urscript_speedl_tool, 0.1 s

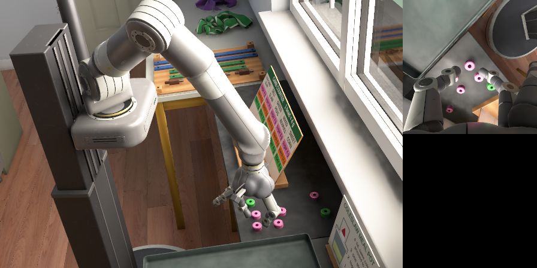R 46 1030 1062, 0 100 0, -77 0 64, 40, tips 0 -33 176, 30 124 157, 0 31 178, -30 125 157. Camera 1083, -6 56 82, 99 11 0

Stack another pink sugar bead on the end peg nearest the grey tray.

speedl(in_tool([0.002, 0.000, 0.063, 0.00, 0.00, 0.00]), a=5)
rq_move(187)
set_thumb([0.000, 0.000, 0.000])
set_index([0.000, 0.000, 0.000])
set_middle([0.000, 0.000, 0.000])
set_ring([0.000, 0.000, 0.000])
